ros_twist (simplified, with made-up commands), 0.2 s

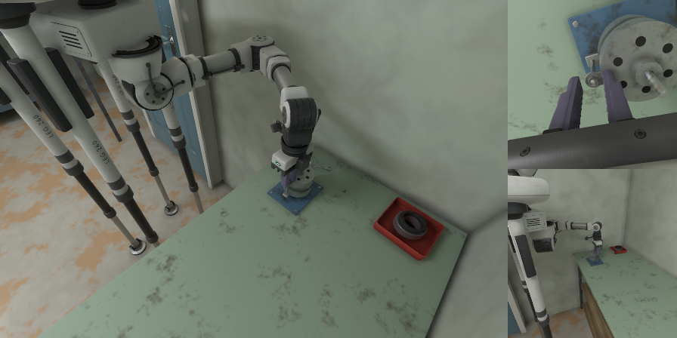R 655 30 107, 1 0 -100, 36 93 1, 24. Base. Camera 751 -406 624, -29 61 -74, 90 44 1

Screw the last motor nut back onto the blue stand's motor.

twist: {linear: {x: 0.004, y: 0.001, z: 0.077}, angular: {x: 0.00, y: 0.00, z: 0.17}}
gripper: {position: 0.024}
cmd_vel: {linear: {x: 0.000, y: 0.000}, angular: {z: 0.00}}
